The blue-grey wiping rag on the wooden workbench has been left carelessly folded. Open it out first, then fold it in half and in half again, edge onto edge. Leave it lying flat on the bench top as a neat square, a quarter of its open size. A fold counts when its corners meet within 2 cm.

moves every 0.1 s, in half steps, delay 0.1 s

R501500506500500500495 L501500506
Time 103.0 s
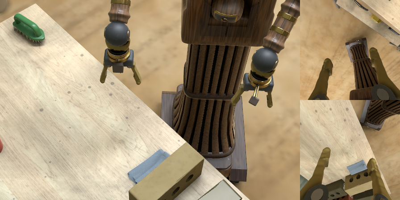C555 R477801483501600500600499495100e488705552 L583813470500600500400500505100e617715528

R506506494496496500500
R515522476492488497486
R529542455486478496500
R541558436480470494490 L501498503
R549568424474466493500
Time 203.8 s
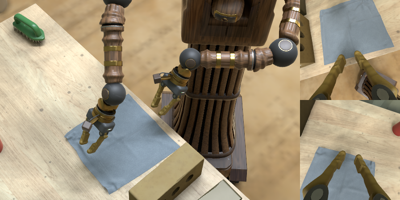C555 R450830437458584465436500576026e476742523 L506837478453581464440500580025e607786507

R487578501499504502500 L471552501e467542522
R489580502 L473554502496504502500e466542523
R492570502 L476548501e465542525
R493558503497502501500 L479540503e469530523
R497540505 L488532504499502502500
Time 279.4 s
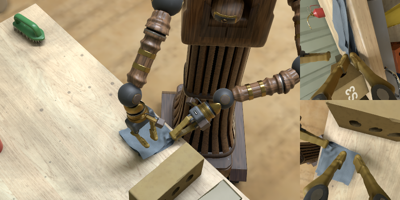C555 R501835446528594482427509432021e513738516 L520848458421541455536591520002e634808509

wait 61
L501502506
L502502504500500500508
L502498504e488496500
L501494506500500500514e488498500
L502492508e488498500
L504494509e489494498
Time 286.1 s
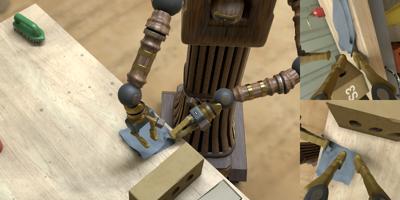C555 R501835446528594482427509432021e513738516 L520848458421541455535591520016e634809510

L509498513503502495500e492478490
L514502516508502488500e492462483
L517502518511502479500e486428470
L518500521517500470500
L514494519520500465500
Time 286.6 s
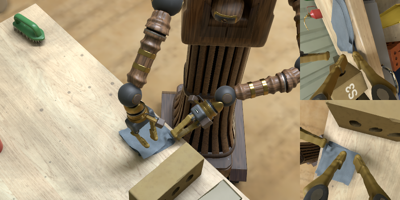C555 R501835446528594482427509432021e513738516 L522847460425550458544587524016e635801507

L511490516521500464500
L507492514516500472500
hold
hold
hold
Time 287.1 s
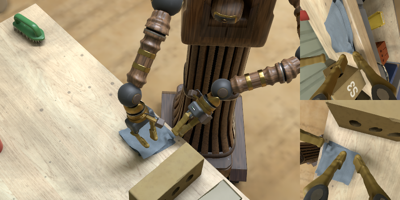C555 R501835446528594482427509432021e513738516 L524846461434566463557575532016e629784502

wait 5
L502500508
hold
hold
L501502510
hold
hold
R499510502500500504500 L498502511502502497500
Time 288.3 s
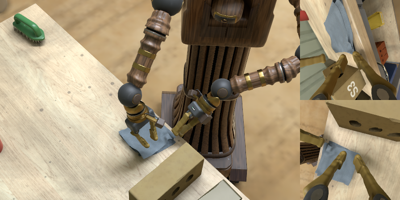C555 R501835446528594482427509432021e513738516 L523846461435566463557575532016e629784502

R497522498499502509500 L492500509504502493500
R496544495500502514500 L484498506
R494558494499502516500 L481498504
R496562495499502513500 L480502506
R497556498498502511500 L483510504
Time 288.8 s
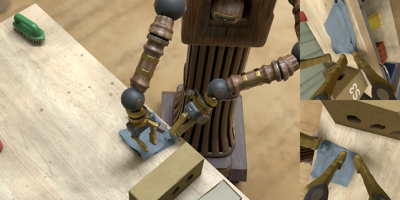C555 R500842444521596482426503432021e516744513 L520845460436568465559573533016e624780502

R496546502 L488518507
R498536503 L495522508e477528507
R500528504499500502500 L500524512
R501522506 L502522511
R501514506 L502518511
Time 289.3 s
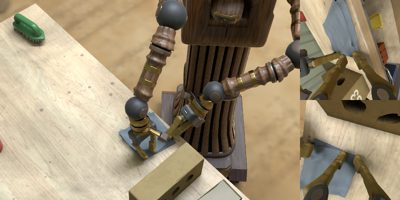C555 R500851443517597482426500433021e517750511 L518849459436568465560573533016e621784503

R500510507 L504512509
R500504504
hold
L504504512
hold
hold
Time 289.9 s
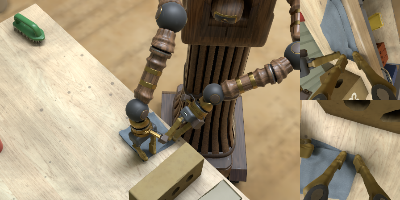C555 R500853443516597482426500433021e516751511 L518851459436568464559573533016e621785503

hold
R500490504 L502492511
R498478506500500500509 L502482511501500498506
R497452508 L507462512
R495428511498500499532 L512444515500500500530
R494406513499500494500 L524426522e523458493
R492394516499500490540 L537416528500500500540e539450492
